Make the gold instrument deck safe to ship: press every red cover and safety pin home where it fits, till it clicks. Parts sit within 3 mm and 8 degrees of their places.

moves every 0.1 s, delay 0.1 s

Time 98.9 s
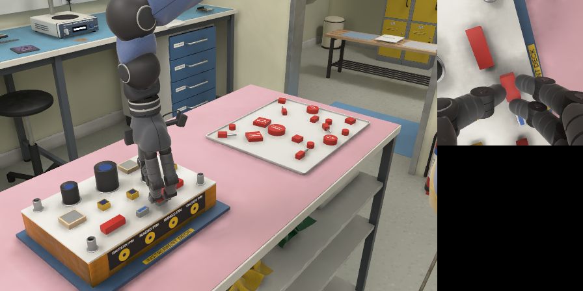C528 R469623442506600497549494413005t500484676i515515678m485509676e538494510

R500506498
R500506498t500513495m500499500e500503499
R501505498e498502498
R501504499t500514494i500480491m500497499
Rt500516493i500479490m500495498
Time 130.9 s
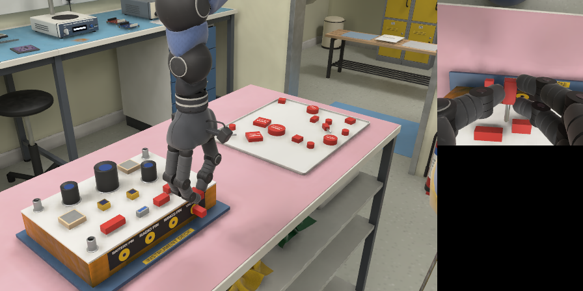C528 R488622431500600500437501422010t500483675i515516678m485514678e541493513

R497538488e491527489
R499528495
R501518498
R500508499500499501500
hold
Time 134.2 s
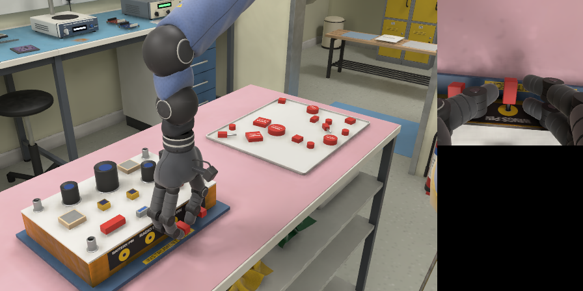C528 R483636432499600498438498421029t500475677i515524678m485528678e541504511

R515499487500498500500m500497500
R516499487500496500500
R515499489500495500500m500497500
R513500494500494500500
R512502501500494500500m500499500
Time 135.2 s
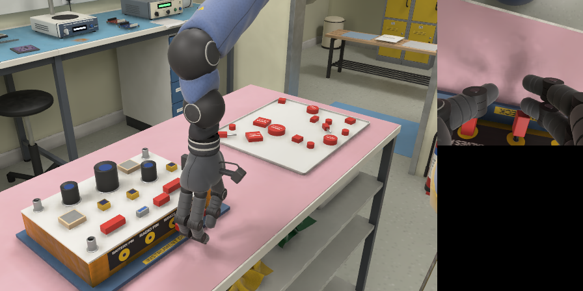C528 R494637431498600498449497414027t500475677i515524678m485524678e544503515

R495499503
R495499503
R494499504
R492499506
R491499506m500498500
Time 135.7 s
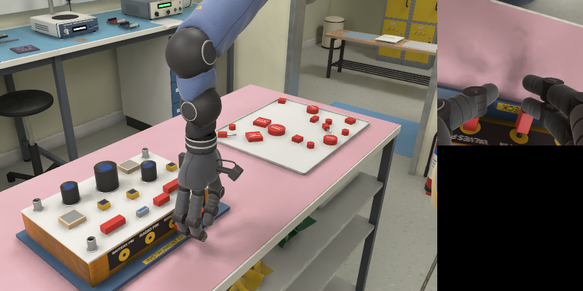C528 R493637432499600498450497413028t500475677i515524678m485526678e545503515

R491499506m500497500
R494499503
R499499499m500497500
R504499495m500497499
R506499494m500497499
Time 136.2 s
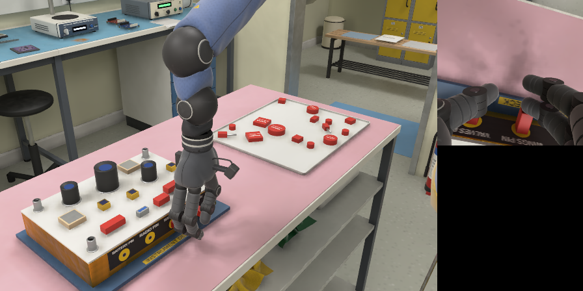C528 R491637433498600498450497414027t500475677i515524678m485524678e545503515

hold
Rm500501500
hold
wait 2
R501499498
hold
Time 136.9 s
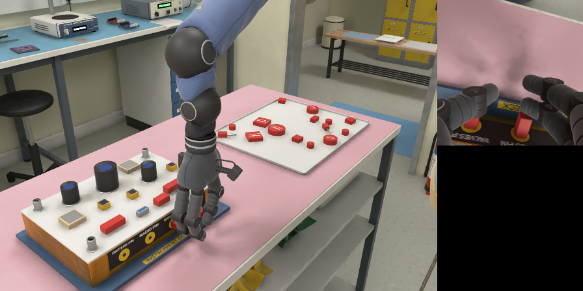C528 R492637433498600498449498414027t500475677i515524678m485524678e545503515

hold
R500500499
hold
hold
R500491499t500496500i500504500m500504500
R502482501t500488500i500512500m500513500
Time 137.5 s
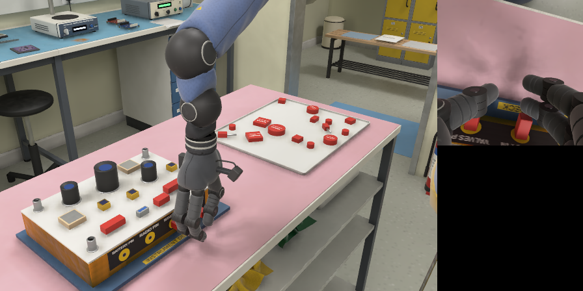C528 R492637433498600498449498414027t500475677i515524678m485524678e545502515

R506475509t500488500i500512500e510479511
R513472519500501499500
R521472534500502499500
R528476545500503499500
R532483551500503499500e552484535
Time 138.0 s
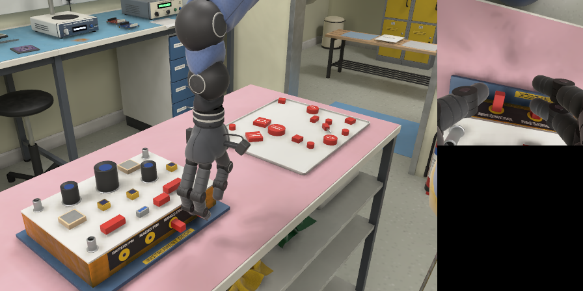C528 R499624444498600498448498415052t500462677i515536678m485536678e559491527

R532487553500503499500e554486532
R532491553501503499500e556488530
R532493553501503499500e559491528
R532494553501503500500e561492525
R533498553501503499500e559494521
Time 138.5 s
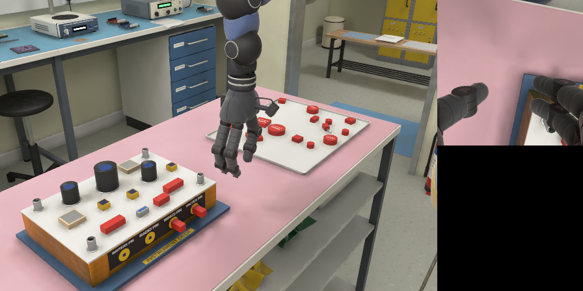C528 R517618474499600499443498418052t500462677i515537678m485537678e590485543

R533499554501504499500e560497518
R532499554e560498515
R533501553501503499500e558499512
R533502553501504499500e556499509
R533504554501504499500e553501506
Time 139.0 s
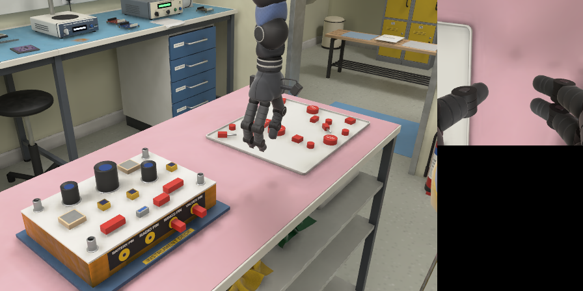C528 R535619503499600499438499422052t500462677i515537678m485537678e622483550

R532505554501503500500e552501504
R533507553501503500500e548503501
R533509553501503499500e542505500
R531513551501503499500e536509499
R529514549501503500500
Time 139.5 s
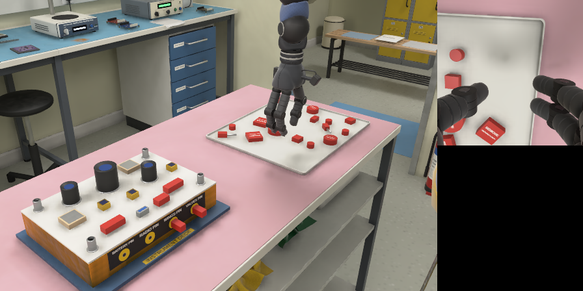C528 R552623533500600499433499425052t500462677i515537678m485537678e646484551

R525519539501503500500e528519499
R519519530e519520498
R511518516
R504515505
R500507499
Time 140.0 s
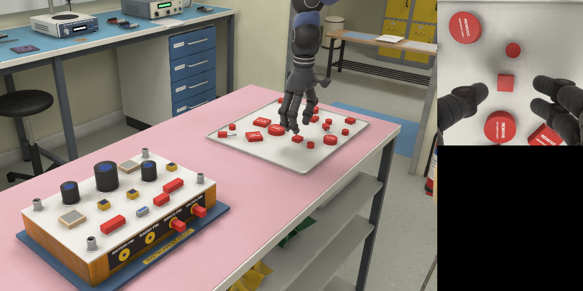C528 R563634550500600499431500428052t500462677i515537678m485537678e654491550

R500501498
hold
hold
hold
hold
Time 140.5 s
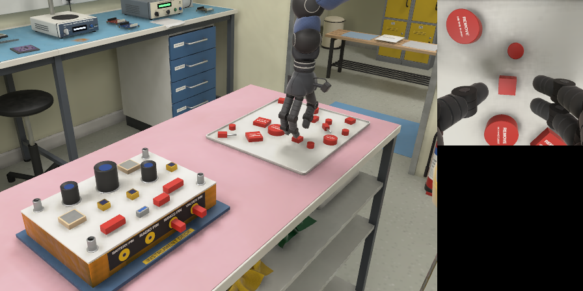C528 R563635550500600500431500428052t500462677i515537678m485537678e654492550

hold
R499498499
hold
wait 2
R501500500500501500500t500506500i500495500m500495500
R500502501
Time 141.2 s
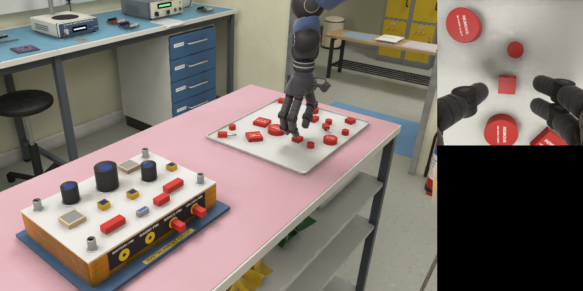C528 R562635550500600500431500428052t500462677i515536678m485537678e654492550

R500503501i500495500
R500503501t500503499i500498500m500499500
R500504500t500507498i500495499m500495499
R500504499t500502500i500499500m500499500
R500508498t500504499i500497499m500497499
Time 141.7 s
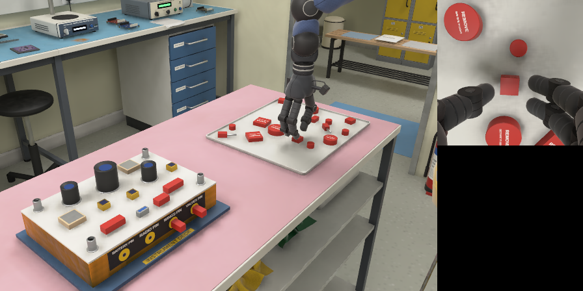C528 R562638551500600500431500428035t500472676i515529678m485530677e653493550

R501512499t500497501i500501501m500500501
R501510499
R500504499
hold
R500499498
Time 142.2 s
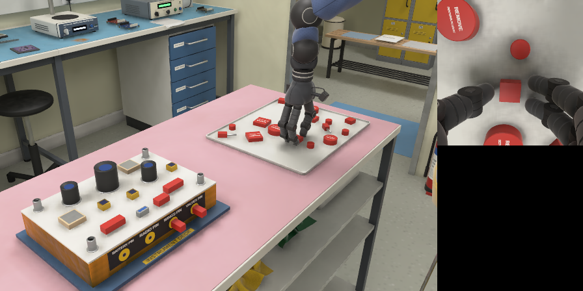C528 R562643552500600500431500428038t500469677i515530679m485530678e652495550

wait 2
R500499499t500504500i500495500m500495500
R500500499t500505500i500494500m500494500
Rt500505500i500494500
Rt500505500i500493500m500494500
Rt500505500i500494499m500494499
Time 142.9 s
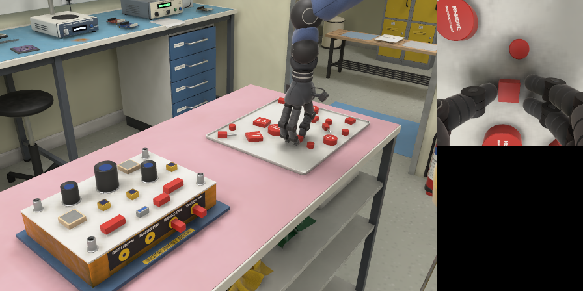C528 R562643551500600500431500428030t500473677i515526679m485527679e652496550

Rt500505500i500494499m500493499
Rt500501500i500499499m500493499
Rt500499500m500498500
Rt500509497i500492498m500494498
Rt500518493i500485495m500488495
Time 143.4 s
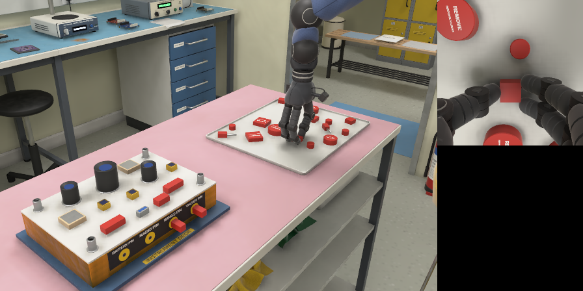C528 R562643552500600500431500428023t500477677i515522678m485522678e652496550

Rt500525489i500481493m500482493
hold
R500498498t500520492i500483494m500485495
R500491498t500515494m500499500
R498483496t500514494
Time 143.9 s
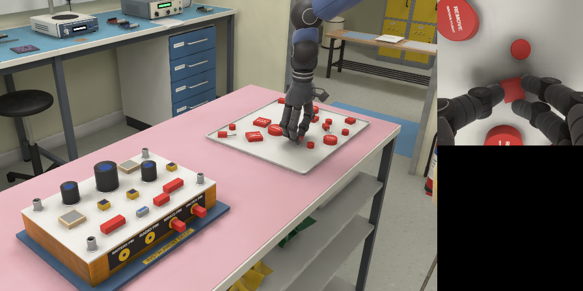C528 R562643552500600500431500428012t500482675i515522678m485513675e652495550

R490476489t500513495i500482493m500500501e494490501
R480472480m500499500
R469472470i500481493m500497499
R462473463500501500500
R458476459t500516493i500479492m500495498e460494502
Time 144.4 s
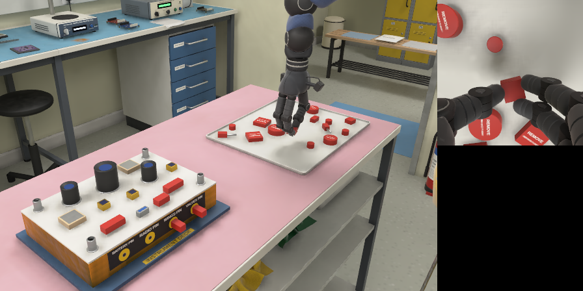C528 R552630542499600500430500428013t500482675i515522678m485515676e644491551

R456477456t500515494i500480492m500497499e455491500
R456480456500500500500t500513495i500482493m500499500e452493498
R455481455e452496497
R456483456e451497495
R455483456500501501500e449496492
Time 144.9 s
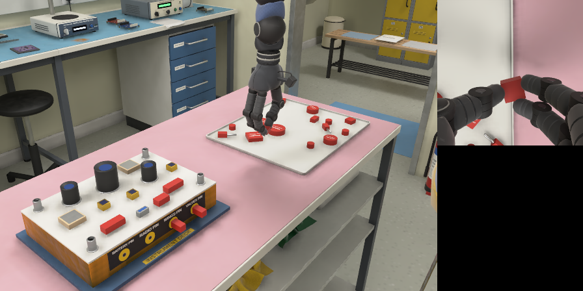C528 R528620519499600501430500429013t500482675i515522678m485515676e618486550

R455487455e449500490
R455487455t500514494i500481492m500498499e449500488
R455487455t500513495i500481493m500499500e447498485
R454487455e448498483
R455491454500501501500e447502479
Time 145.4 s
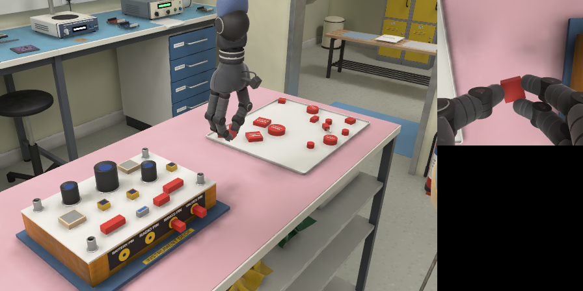C528 R504613496498600501429499430014t500482675i515522678m485515676e588484542

R454491454e448503477
R453490454e449502475
R455495454e449504472
R454496454500500501500e449504468
R453499454t500514494i500480492m500498499e451506467
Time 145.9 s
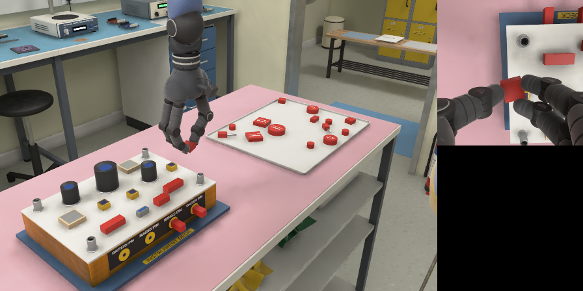C528 R478609472498600500428499430014t500482675i515522678m485515676e559485527

R456504456500501502500
R458506459
R466515465t500516493i500478491m500497499
R476520475t500518492i500477490m500495498e472516475
R487520486t500519491i500476489m500494498
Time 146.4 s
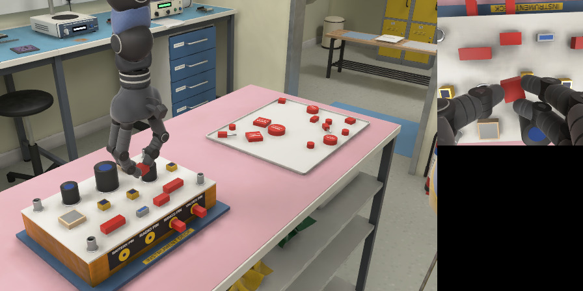C528 R457615451497600500428498431013t500482675i515521678m485514676e538492510

R496515494t500520491i500474489m500493498
R500508499m500494498
R501502500t500515494i500478491m500499500
Rt500513495i500480492m500501501
hold
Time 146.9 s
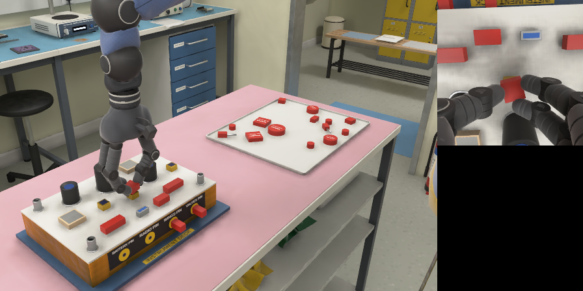C528 R454620449496600500428498431013t500482675i515521678m485514676e537495509

R500499498500501500500t500514495m500499500
R501500500499505501500
R502501502498510502500
R502501502498513503500
R501501500498512503500
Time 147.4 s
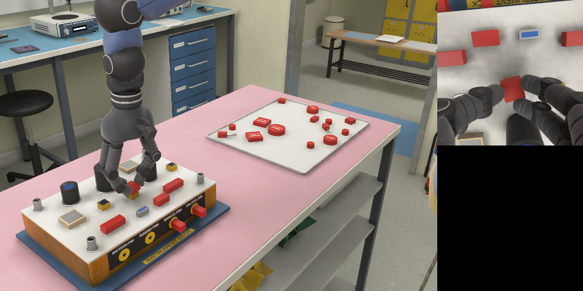C528 R455621449494600499421495439013t500482676i515521678m485515677e540497512

R501502498498507501500t500515493i500479491m500498499
R500503497t500514494i500479492m500499499
R500504498m500499500
R500505498
R501507499t500515494i500478491m500498500
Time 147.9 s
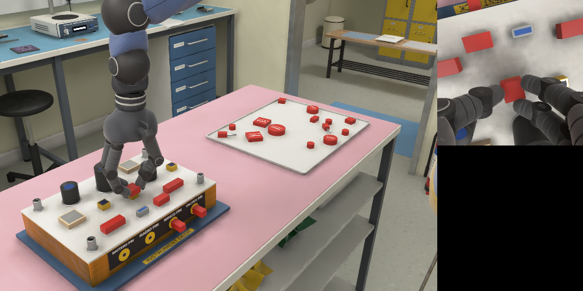C528 R455623449493600497416492446013t500482676i515521678m485515677e541500512

R500507499t500514495i500479492m500499500
R500506498
R501505498t500515494i500478491m500498499
Rt500517493i500476491m500497499
Rt500519491i500475489m500495498
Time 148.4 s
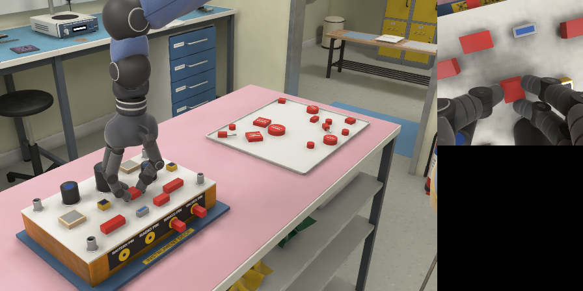C528 R455625450492600497416492446013t500482675i515521678m485514676e542502512

R501500498t500520491i500474489m500494498
R501496498
R500495498e500496500
hold
hold
hold
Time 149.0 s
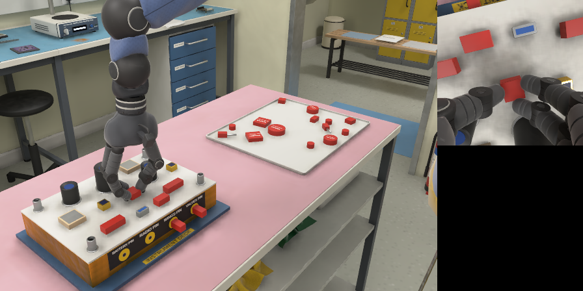C528 R455625450493600497416492446013t500482675i515521678m485514676e541500512

R501497498t500516493i500480492m500497499
R501498498t500505498i500493498m500499500
Rt500499500i500501500m500501500
R500499498t500498500i500502500m500502500
R501499498t500497500i500503500m500503500
R501497498t500496500i500504500m500504500
R501490498t500492500i500506499m500512500
R503483500500501500500i500503500m500514501
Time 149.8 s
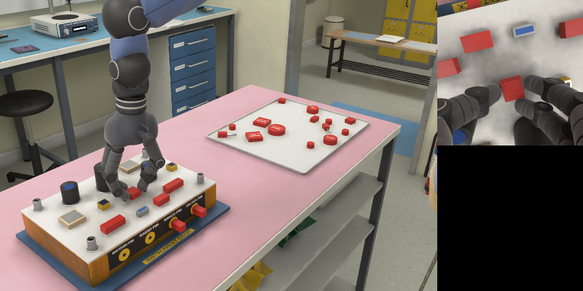C528 R455623449493600497416492446025t500476676i515527678m485519677e542500512

R510477509501503500500i500501500m500510501
R518475519501505500500t500498501m500503501
R528478530500508499500e530487526
R537484539500510499500e539488531
R541488543500512499500e544491532
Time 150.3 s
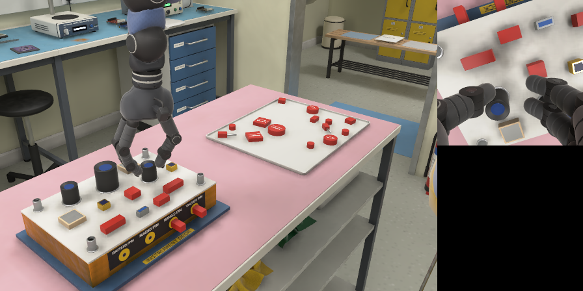C528 R467612462492600499411492456035t500471677i515528678m485528678e555492524

R541491544500512498500
R542495544500512498500
R542497545500512498500
R543498544500512498500e550497524
R543499544500512499500e551496522
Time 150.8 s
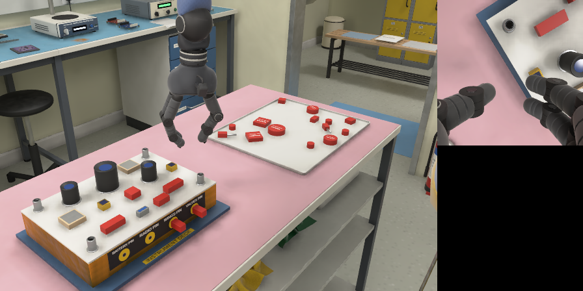C528 R490610487494600500403494477034t500471677i515528678m485528678e582490539

R543499545501512499500e551498520
R543500545501512498500e551501518
R542502544500512498500e550503514
R542503544500512499500e551502513
R542503546500512499500e553502510
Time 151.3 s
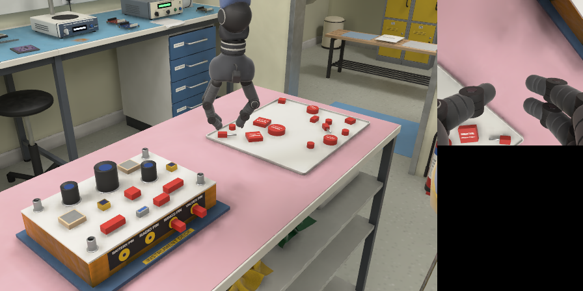C528 R511611510495600501400496498034t500471677i515528678m485528678e605490547

R543504545500512499500e551504508
R542503545500512499500e548502506
R543505544500512499500e547503504
R542505544500512499500e545503502
R543506545500512499500e544504500
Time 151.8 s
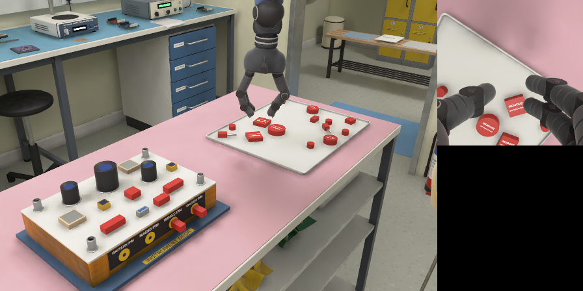C528 R536614537497600501403497523034t500471677i515528678m485528678e638491551

R542508544501512499500e540504499
R542508544501512499500e538504497
R542508544500512499500e534505497
R542509544500512499500e532504496
R542513543500512499500e530507495
